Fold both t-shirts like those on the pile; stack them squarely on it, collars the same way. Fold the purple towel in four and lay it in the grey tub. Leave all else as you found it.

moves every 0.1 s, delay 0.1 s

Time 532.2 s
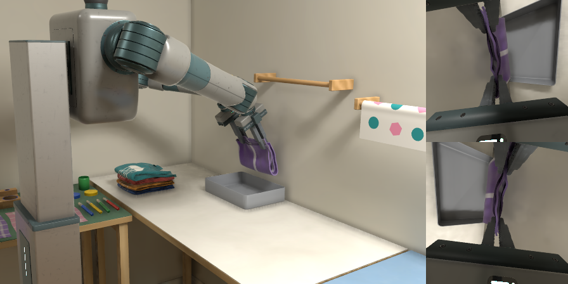C512 R556602728543586528572449547010e520538623 L537602756543586528429551452010e424530743

R499532498e495529503 L500532498e504532498
R499527498e496528503 L499527498e503529498
R499519498e498523503 L499519498e503524499
R499509498 L499509498
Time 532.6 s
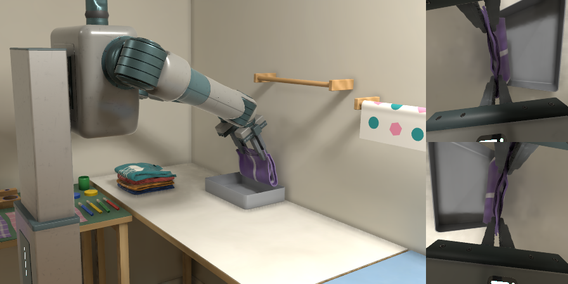C512 R556614728543586528572449547010e520548623 L537614756543586528429551452010e424541743

hold
hold
hold
hold
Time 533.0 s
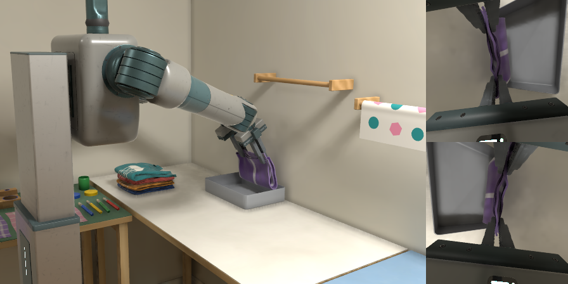C512 R556616728543586528572449547010e520552623 L537616756543586528429551452010e424544743

hold
hold
hold
hold
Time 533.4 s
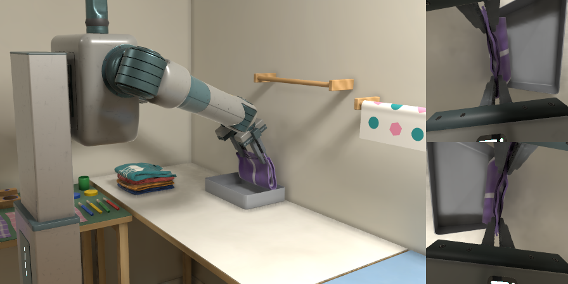C512 R556616728543586528572449547010e520552623 L537617756543586528429551452010e424544743

hold
hold
hold
hold
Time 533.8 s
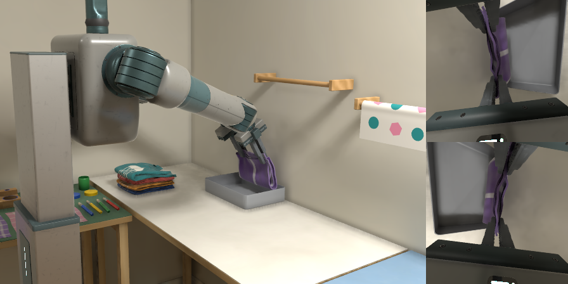C512 R556616728543586528572449547010e520552623 L537617756543586528429551452010e424544743

R499502498 L499502499
R499505497 L499505499
R497510497 L498510498
R496512497 L497512497
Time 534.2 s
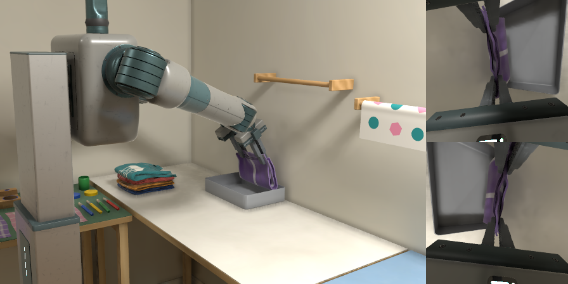C512 R556617727543586528572449547010e520552624 L537618756543586528429551452010e424545743

R495514496 L495514496
R493514495 L494514495501501500500
R491513493 L492513494
R490512491 L491510493
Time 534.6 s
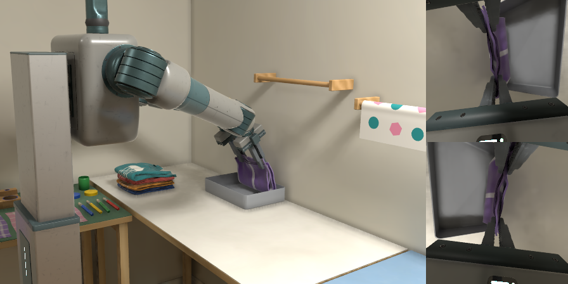C512 R555622727543586528572449547010e518555623 L536623756543586528428551453010e423547743

R489509490 L488509492
R488509490500499501500 L487508491
R487508490 L487509490
R488508491 L488508491
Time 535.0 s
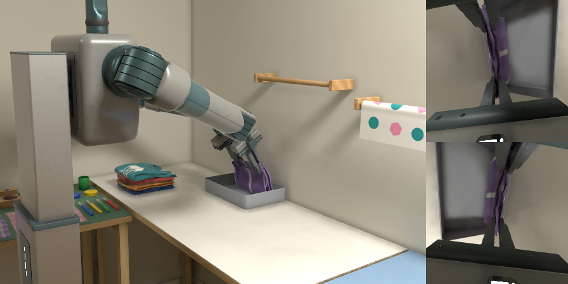C512 R551627724543586528572449547010e519559620 L532627754543586529428552453010e420550743

R489509491 L488509491499500501500
R489510491 L488510492
R489511491499500501500 L489511492
R489511491 L490511492499500501500
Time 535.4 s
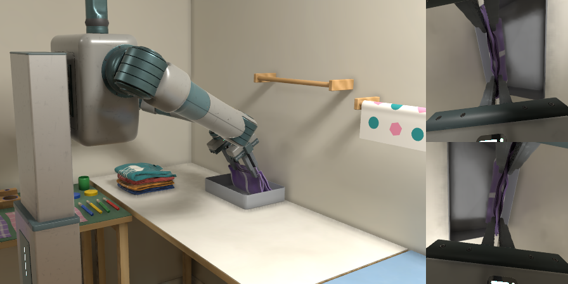C512 R547630722543586528571449548010e520563617 L528630751543586528428551453010e417551743

R489512492499500502500 L490512492499500502500
R489513492 L490512492
R490513492499500502500 L490513492499500502500
R491512492 L490512492
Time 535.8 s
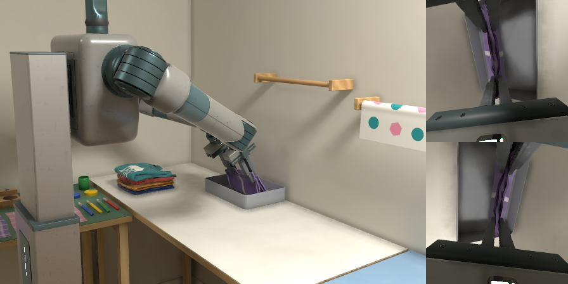C512 R544635719541587528572450548010e519566616 L525635749542587527427550453010e415554743

R491512492499500502500 L490513492499500502500
R490513492499500502500 L490513492499500502500
R490514492498500503500 L491513493499500503500
R491514493498500503500 L491513493498500503500
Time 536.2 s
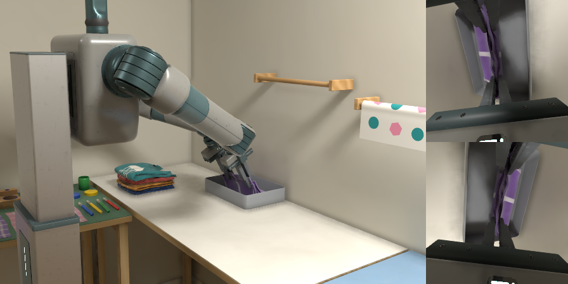C512 R540639717540588527573452549010e518569614 L521640746540588526427548452010e414556742

R492514493498500503500 L491514493498500503500
R492514493498500503500 L491515493498500503500
R492514494498500503500 L492515493498500503500
R493514494498500503500 L494514494498500503500
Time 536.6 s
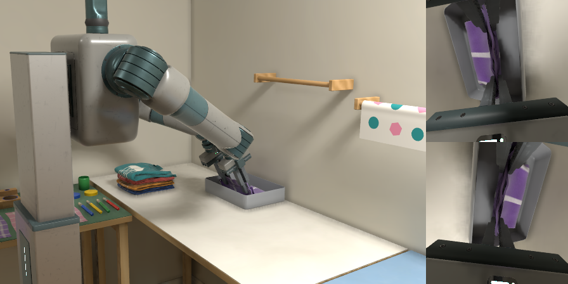C512 R538645715537589525575455550010e517571614 L518645744537589525425545451009e413558742

R495512495498500503500 L495512496498500503500
R496510496 L496510497
R497505498499500502500 L497506498499500502500
hold
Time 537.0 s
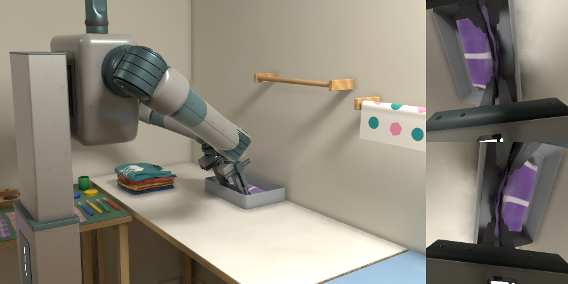C512 R536649714534591523576459551010e515573614 L517649743535591523424542450010e414559741

hold
hold
R501498498500501500515 L499498500500499501517e505496500
R501496498 L499496500
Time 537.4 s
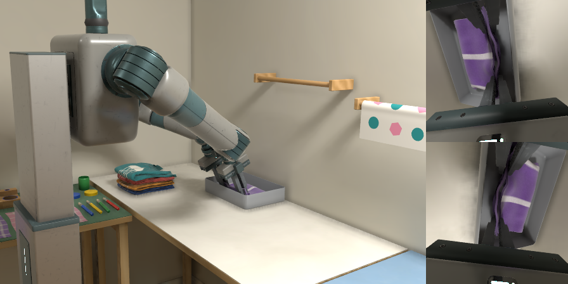C512 R535650714534591523576459551010e514573615 L517650743534591522424541450010e414560741

R500493498499501501500 L498494500499499502500
R498491497499500502500 L498491498499500503500
R496490497498500503500 L497490497499500504500
R496491496498500503500 L496490496498500504500
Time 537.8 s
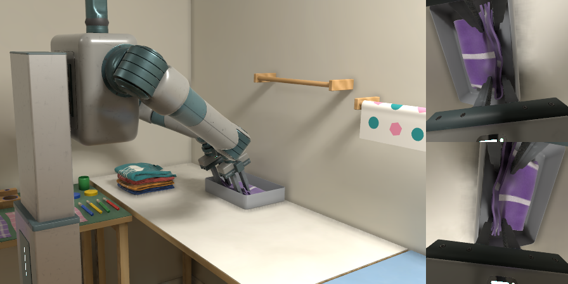C512 R535649714533592522577461550025e515572615 L516649743533592522423539449027e415558741

R496491496498500503500 L496491496498500503500
R496491496498500503500 L496492496498500502500
L497494497
hold
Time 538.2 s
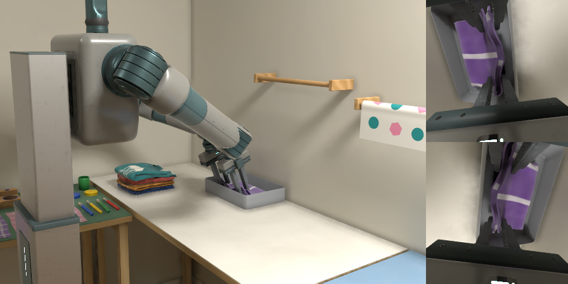C512 R534646713530594519578465551025e516570615 L515646742529594519422535448027e416556742

L499498499500500501500
hold
hold
hold
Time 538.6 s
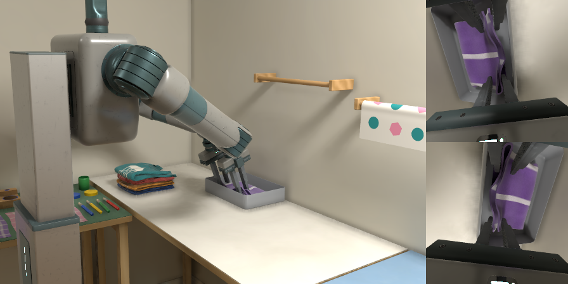C512 R534645713529594519579466551025e516570615 L515645742528594519421534448027e416555742

R498494498500500501500 L498494497500500501500
R497488497499500502504e504492503 L497488496499500502503
R495480496498500504500 L496480495498500503500
R494474495497499505504 L495474495497500504505
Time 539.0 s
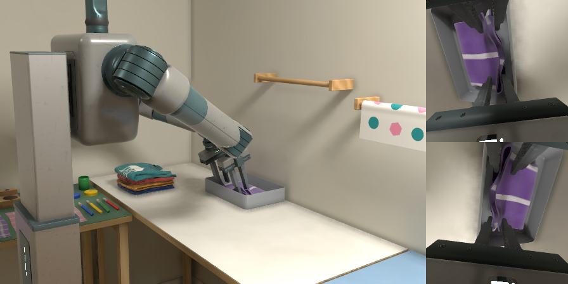C512 R533644713528594518579467551030e517569615 L514644742527594519421533448030e416554742

R493471494496499505500 L493471494497501505500
R492470493497500504505 L492470494497501504504
R492471492497500504500 L491470494497500504500
R492471492498500503505 L491470494497500504505
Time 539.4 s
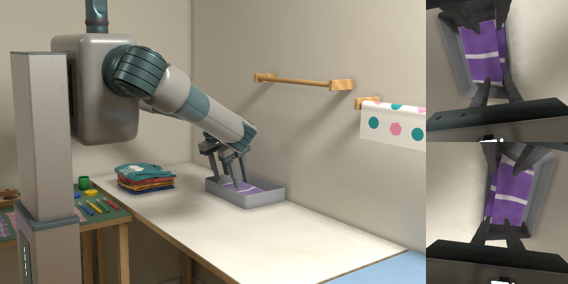C512 R531635711522596515580473553038e520565616 L512635740522596515419527447039e415550744

R493471492498500503500 L491471494498500504500
R492471491498500503504 L490471494498500504505
R492471490497500504500 L489472495498500503500
R492471490497500504500 L489471495498500503500
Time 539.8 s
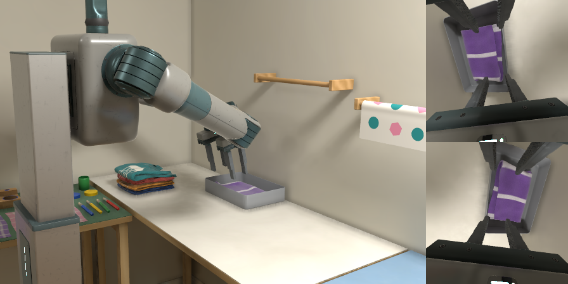C512 R529625709519597513581477554047e523562615 L509625738518598512418522447048e414545746

R493476491 L490476496498500503500
R494482493499500502500 L493481496
R497489495499500501500 L496489497499500502500
R499494497499500501503 L498495498500500501503
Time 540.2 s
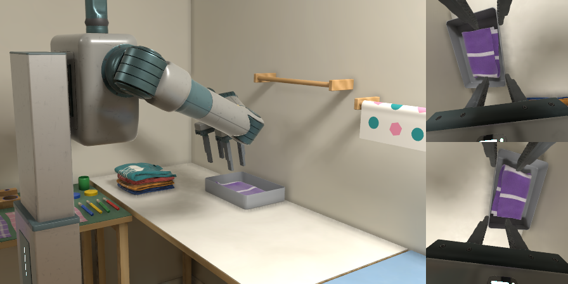C512 R526617706515598510582481554047e525559615 L506617737515598510418518446049e412540748

L499498499
Le503497500
hold
hold
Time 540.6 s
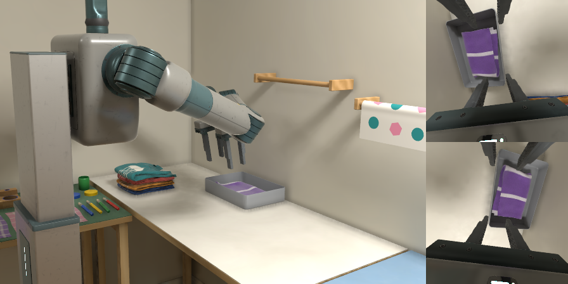C512 R526616706514599509582483554050e525559615 L505616737514598510418517446052e413540748

hold
R498496491500500500503 L496496495500500500503
R497493482500500500510 L491492491499500501510
R495488469500500501500 L485487485
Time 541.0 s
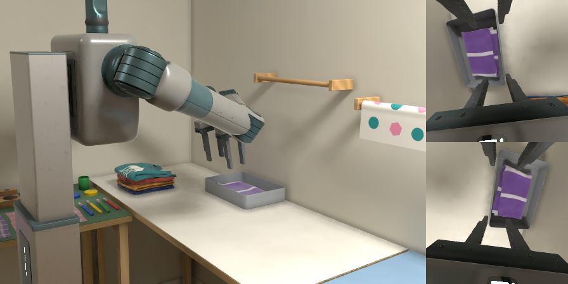C512 R526616706514599509582483554054e525559615 L505616737514598510418518446054e413539748

R494484460499500502507 L481483481499500502507
R493481455e524500471 L478481478
R493480454499500502508e529489471 L477480477499500502507
R493481454498500502500e533479470 L476481478499500502500
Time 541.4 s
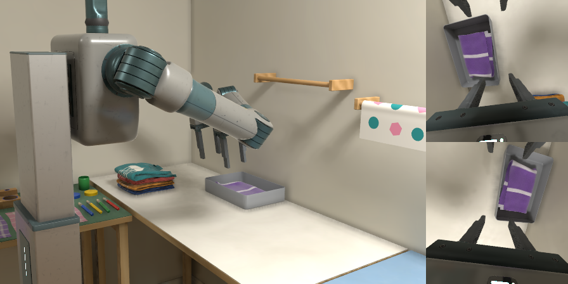C512 R524611694513599509582484555067e532561606 L499611732513599509417516446068e409537749

R493481453498500502507e533473470 L476481478498500502507
R493481453498501503500e532467471 L477481478498500502500
R493481453498501503507e528470471 L477480478498500502507
R493481453e526469471 L477481477499500502500
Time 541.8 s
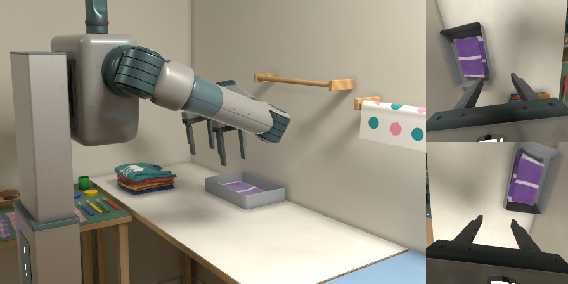C512 R521605678512599508582485555082e543553594 L491604724511599507417514446082e404534750

R492481453498500503507e522474471 L477481477499500502507
R493480453e520474471 L477481477499500503500
R493481455498500503504e519473470 L477481478498500503504
R494484461e514478476 L480484481
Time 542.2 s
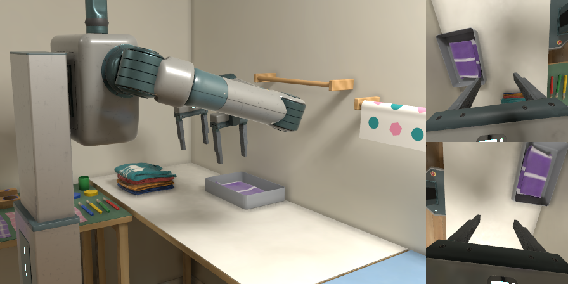C512 R519598662510599507583488554096e552543584 L483598717509599506417511445096e401531751

R495487470498500502500e510486481 L485488485
R496492481e504494491 L491492491
Re502497496
hold
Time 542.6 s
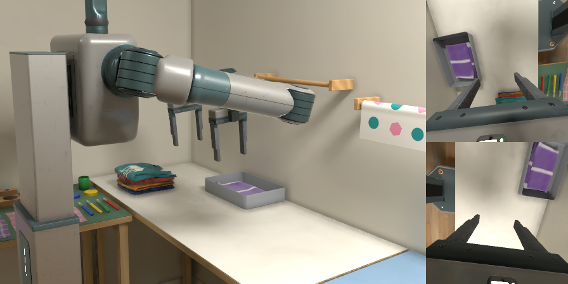C512 R517594651508600506583490555100e556538576 L477594712508600505417509445100e399529752

hold
hold
hold
hold
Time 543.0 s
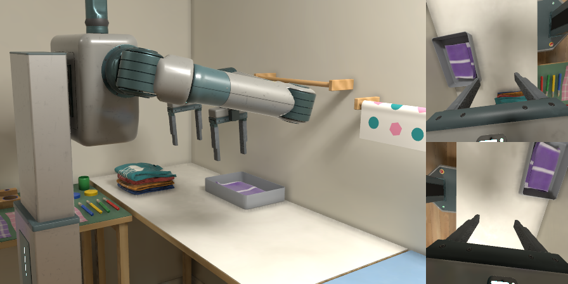C512 R517593651507600505583491555100e556537576 L477593712507600505417509445100e399529752

hold
hold
hold
hold
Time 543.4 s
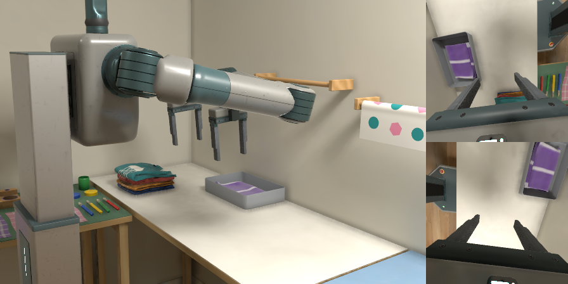C512 R517593651507600505583491555100e556537576 L477593712507600505417509445100e399529752

hold
hold
hold
hold
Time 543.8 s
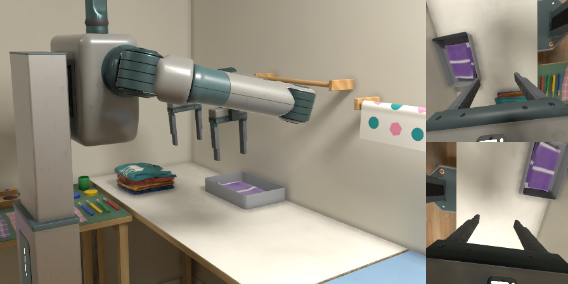C512 R517593651507600505583491555100e556537576 L477593712507600505417509445100e399529752

done
